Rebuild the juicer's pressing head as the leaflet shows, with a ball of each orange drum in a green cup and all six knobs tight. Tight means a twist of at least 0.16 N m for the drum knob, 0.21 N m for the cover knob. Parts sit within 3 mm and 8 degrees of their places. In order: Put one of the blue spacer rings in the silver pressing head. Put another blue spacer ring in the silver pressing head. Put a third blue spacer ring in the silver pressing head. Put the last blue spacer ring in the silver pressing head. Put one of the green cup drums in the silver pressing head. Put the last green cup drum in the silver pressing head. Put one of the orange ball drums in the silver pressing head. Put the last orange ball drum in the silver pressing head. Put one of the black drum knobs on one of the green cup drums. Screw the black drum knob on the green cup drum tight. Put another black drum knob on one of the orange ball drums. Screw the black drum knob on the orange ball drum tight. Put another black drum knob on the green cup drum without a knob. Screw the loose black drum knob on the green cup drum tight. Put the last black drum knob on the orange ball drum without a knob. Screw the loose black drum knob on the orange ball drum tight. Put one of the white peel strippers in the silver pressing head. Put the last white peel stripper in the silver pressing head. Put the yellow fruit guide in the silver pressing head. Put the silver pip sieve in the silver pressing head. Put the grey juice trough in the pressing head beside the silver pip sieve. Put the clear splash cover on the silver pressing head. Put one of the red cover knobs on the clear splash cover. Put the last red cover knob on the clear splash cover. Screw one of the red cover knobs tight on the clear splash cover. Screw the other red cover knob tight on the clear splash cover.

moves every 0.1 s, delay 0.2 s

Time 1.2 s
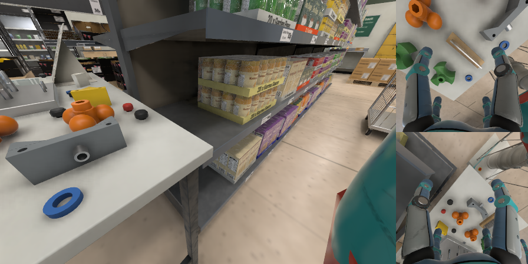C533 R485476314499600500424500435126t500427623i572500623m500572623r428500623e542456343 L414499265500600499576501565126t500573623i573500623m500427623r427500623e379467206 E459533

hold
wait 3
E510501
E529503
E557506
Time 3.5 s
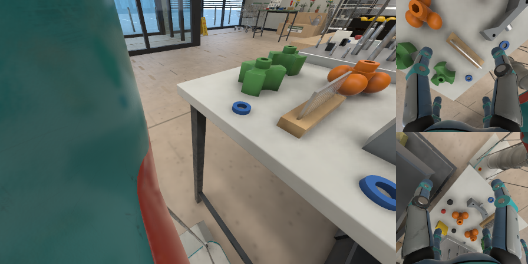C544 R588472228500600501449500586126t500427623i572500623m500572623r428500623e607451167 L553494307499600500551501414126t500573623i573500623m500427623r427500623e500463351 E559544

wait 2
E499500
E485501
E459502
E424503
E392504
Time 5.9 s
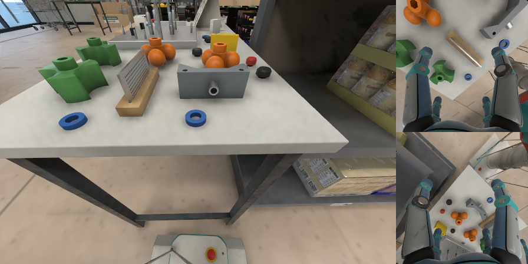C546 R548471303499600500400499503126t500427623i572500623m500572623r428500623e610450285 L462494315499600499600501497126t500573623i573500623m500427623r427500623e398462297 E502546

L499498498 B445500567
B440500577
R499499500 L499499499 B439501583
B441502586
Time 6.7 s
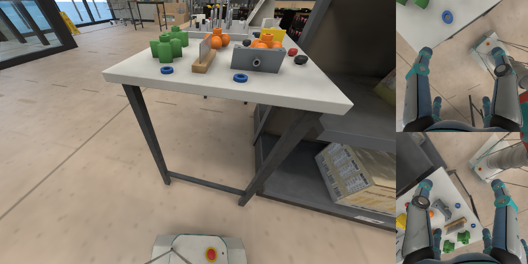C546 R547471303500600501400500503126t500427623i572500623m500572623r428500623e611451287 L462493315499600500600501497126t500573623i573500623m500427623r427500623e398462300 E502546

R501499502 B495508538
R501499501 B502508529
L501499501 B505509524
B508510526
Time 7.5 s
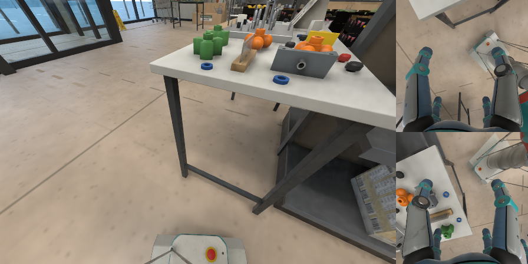C546 R548471303500600501400500503126t500427623i572500623m500572623r428500623e610451284 L462494315499600500600501497126t500573623i573500623m500427623r427500623e398462297 E502546

B518518545
B519520549
B519522553
B519524555
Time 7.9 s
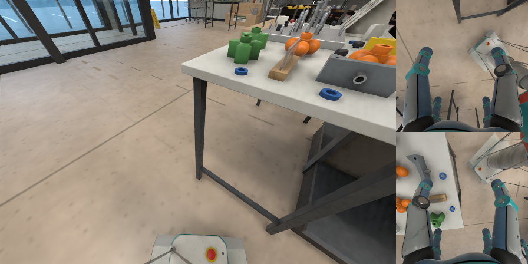C546 R548471303499600501400499503126t500427623i572500623m500572623r428500623e611451283 L462493316499600500600501497126t500573623i573500623m500427623r427500623e398462297 E502546

R499498499 L499498499 B520526557
B520528559
L499499500 B520531560
B520533559
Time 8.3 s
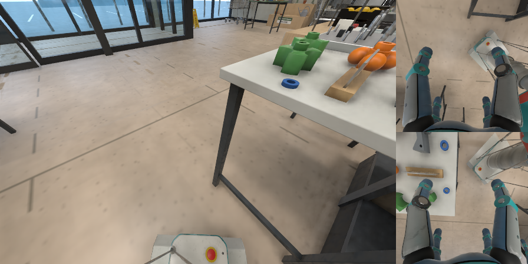C546 R547471303499600501400499503126t500427623i572500623m500572623r428500623e611451282 L462493315499600500600501497126t500573623i573500623m500427623r427500623e399462297 E502546

B520536558
R499498500 B519538555
B517541551
B516543546
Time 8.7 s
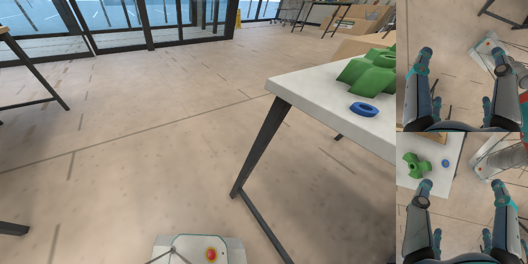C546 R547471303499600501400499503126t500427623i572500623m500572623r428500623e611451282 L462494315499600500600501497126t500573623i573500623m500427623r427500623e398462297 E502546

R500499499 B514546540
B512548535
B510550528
R500498499 B509552519
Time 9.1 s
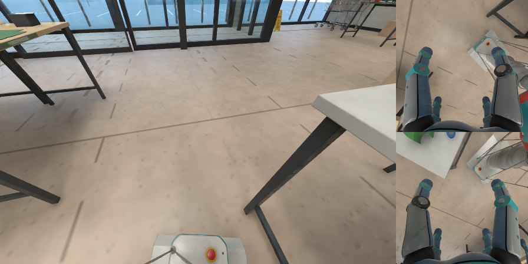C546 R547471304500600500400500503126t500427623i572500623m500572623r428500623e610451283 L462494315499600500600501497126t500573623i573500623m500427623r427500623e398462297 E502546

B506553511
B503555504
B501556495
R501498497
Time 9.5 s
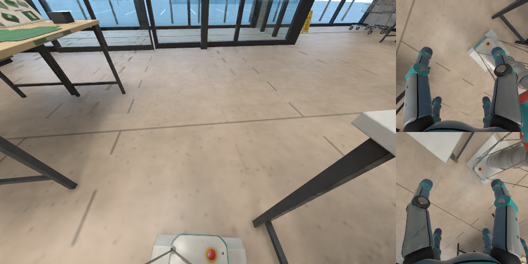C546 R547471303500600500400500503126t500427623i572500623m500572623r428500623e610450284 L462494315499600499600501497126t500573623i573500623m500427623r427500623e397462295 E502546

L501498499
hold
hold
hold
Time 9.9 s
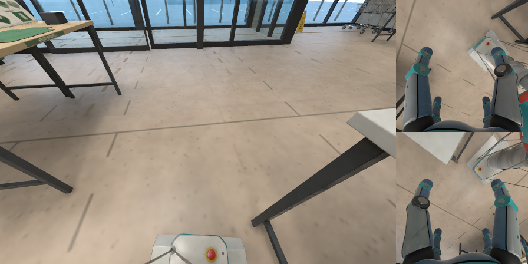C546 R548471303499600501400499503126t500427623i572500623m500572623r428500623e609450287 L462493315499600500600501497126t500573623i573500623m500427623r427500623e396462295 E502546

hold
hold
hold
hold
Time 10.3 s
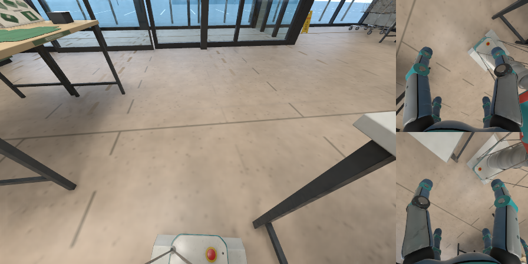C546 R547471303500600500400499503126t500427623i572500623m500572623r428500623e609450286 L462493315499600500600501497126t500573623i573500623m500427623r427500623e397462295 E502546

hold
B500500501
R500496498 L500496498
R500492501e499493500 L499492500e499493499
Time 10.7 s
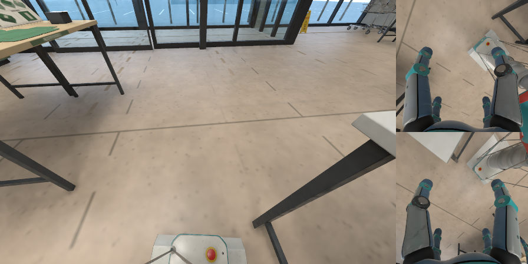C546 R548471303500600500400500503126t500427623i572500623m500572623r428500623e609450286 L462493315499600500600501497126t500573623i573500623m500427623r427500623e397462295 E502546

R496487501500499500500e498487500 L495487497500499500500e496487497
R497481496e498482499 L497481495e497481497
R501479497e499482499 L502479499500500500500e501480499
R502475500500501500500e500478498 L503475502500501500500e503477499
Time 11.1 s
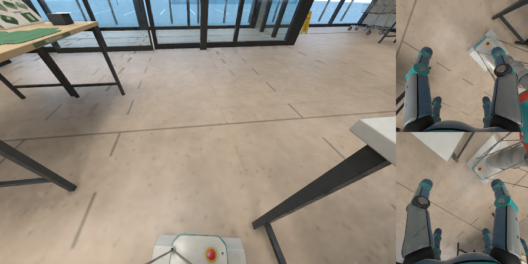C546 R547470304499600501400499502126t500427623i572500623m500572623r428500623e609451286 L461493315499600500600501498126t500573623i573500623m500427623r427500623e396462295 E502546

R501473500e500475498 L501472501e502475499
R501474497e501476498 L501473498e501475499
R501475497e500477498 L501474498e501476499
R500478499e500479499 L501479500e500479499
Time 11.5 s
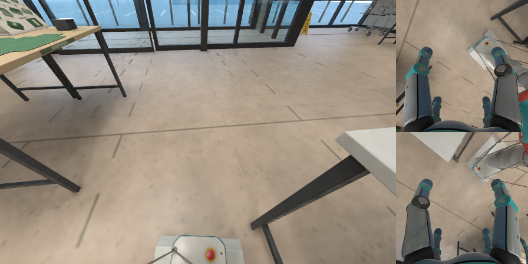C546 R547469303499600501400499503126t500427623i572500623m500572623r428500623e609451285 L462492316499600500600501497126t500573623i573500623m500427623r427500623e397462294 E502546

R500479500e500480499 L500480500e500479499
R500477499e500479499 L500477499e500477499
R500476498e500478499 L500475499e500477499
R500476499e500478499 L500476499e500477499
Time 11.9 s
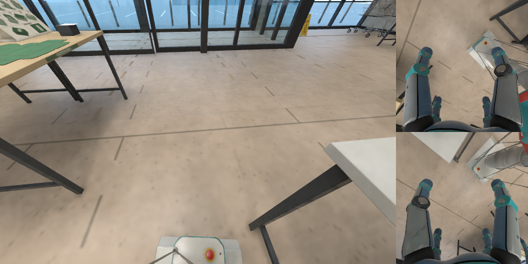C546 R547470303499600501400499503126t500427623i572500623m500572623r428500623e609451285 L462492316499600500600501497126t500573623i573500623m500427623r427500623e397461294 E502546

R500477500e500478499 L500477499e500478499
R500478499e500479499 L500478499e500478499
R500479498e500480500 L500479499e500480499
R500476499e499479500 L500476499e500478499
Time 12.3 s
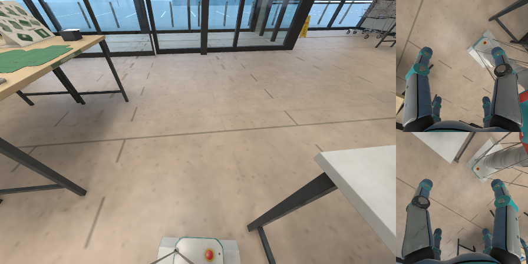C546 R547470304499600501400499503126t500427623i572500623m500572623r428500623e609451284 L462492316499600500600501497126t500573623i573500623m500427623r427500623e397461293 E502546

R500477499e499479500 L500477499e500478499
R500478499e500479500 L500478499e500479499
R500478499e500478500 L500477499e500479499
R500476499e500477500 L500476499e500477500
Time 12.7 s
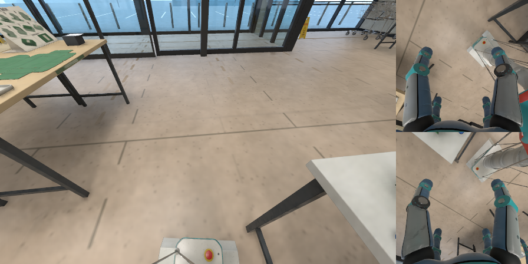C546 R547470303499600501400499503126t500427623i572500623m500572623r428500623e609451284 L462492316499600500600501497126t500573623i573500623m500427623r427500623e397461293 E502546

R500476499e500477500 L500476499e500477499
R500475499e500477500 L500476499e500477499
R500476499e500477500 L500476499e500477500
R500478498e500478500 L500478499e499478499
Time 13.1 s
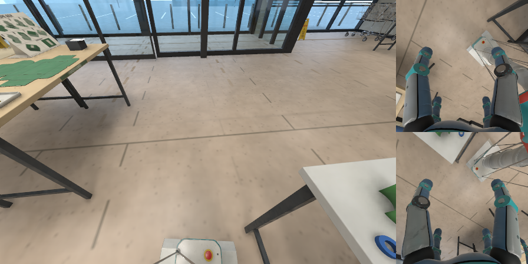C546 R548470304499600501400499503126t500427623i572500623m500572623r428500623e609452284 L462493316499600500600501497126t500573623i573500623m500427623r427500623e397461293 E502546

R500482498e501481500 L500482499e499480499
R500487499e500487500 L500487499e499486500
R500492499e500494500 L500492499
Re499497500
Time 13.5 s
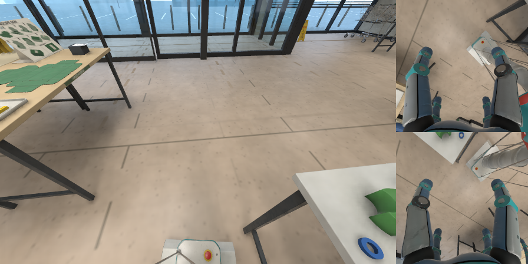C546 R547472304499600501400499503126t500427623i572500623m500572623r428500623e609452284 L462495316499600500600501497126t500573623i573500623m500427623r427500623e397461293 E502546

hold
hold
hold
L499497498 B502501499
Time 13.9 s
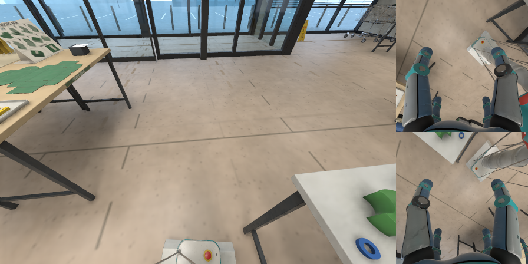C546 R547472304499600501400499503126t500427623i572500623m500572623r428500623e609451284 L462495316499600500600501497126t500573623i573500623m500427623r427500623e397460293 E502546

B507501499
L500498500 B515501499
R500499502 B523501498
B531500495
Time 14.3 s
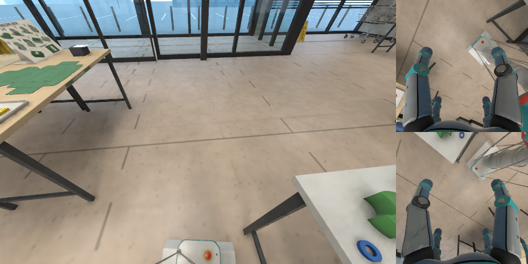C546 R548472303499600501400499503126t500427623i572500623m500572623r428500623e609451284 L462494316499600500600501497126t500573623i573500623m500427623r427500623e397460293 E502546

B540500492
B547500491
B553500491
B559499490
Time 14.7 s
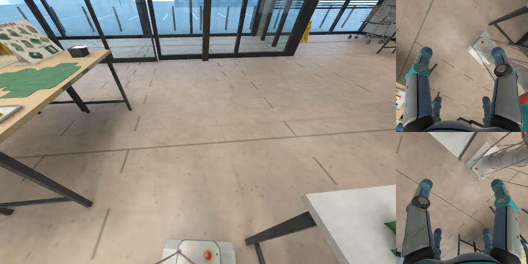C546 R547472304499600501400499503126t500427623i572500623m500572623r428500623e609451282 L462494316499600500600501497126t500573623i573500623m500427623r427500623e397460291 E502546

B564499490
R500498500 B567498490
B570498490
B571497492
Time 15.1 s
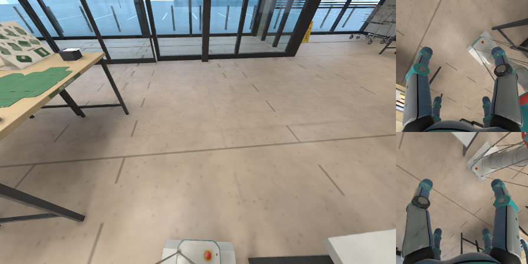C546 R547472304499600501400499503126t500427623i572500623m500572623r428500623e609451280 L462494316499600500600501497126t500573623i573500623m500427623r427500623e397460289 E502546

B572497494
B571497497
B569497500
B566497501
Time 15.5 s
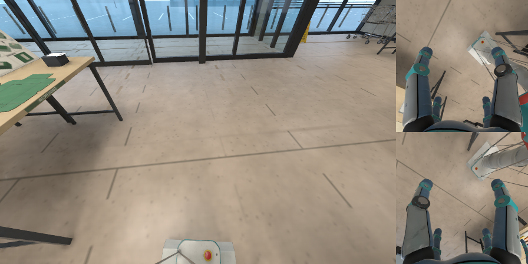C546 R547472304499600501400499503126t500427623i572500623m500572623r428500623e609451280 L462494316499600500600501497126t500573623i573500623m500427623r427500623e396460289 E502546

B563497503
B558497505
B551497506
B544497507
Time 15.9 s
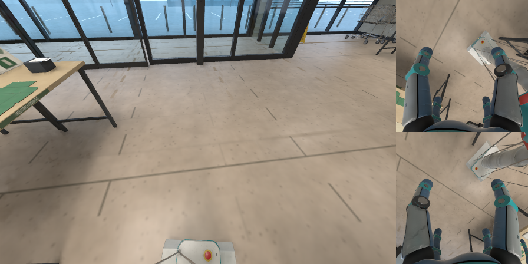C546 R547472303499600501400499503126t500427623i572500623m500572623r428500623e609451281 L462494316499600500600501497126t500573623i573500623m500427623r427500623e396460289 E502546

B538497508
B530497509
B521497511
B512497512
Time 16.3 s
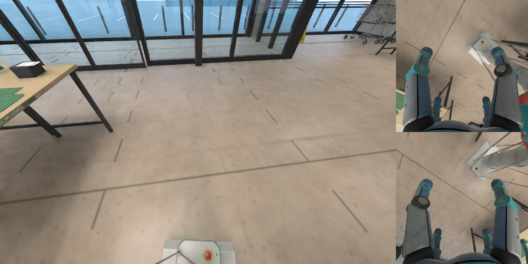C546 R547472303499600501400499503126t500427623i572500623m500572623r428500623e609451282 L462494316499600500600501497126t500573623i573500623m500427623r427500623e396460291 E502546

hold
B502498503
B503498495
B505499489
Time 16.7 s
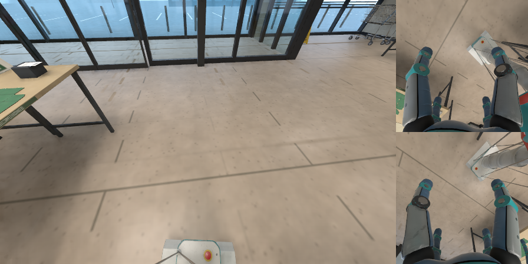C546 R547472303499600501400499503126t500427623i572500623m500572623r428500623e609451284 L462494316499600500600501497126t500573623i573500623m500427623r427500623e397460293 E502546

B508498483
B510498479
B512497479
B514496477
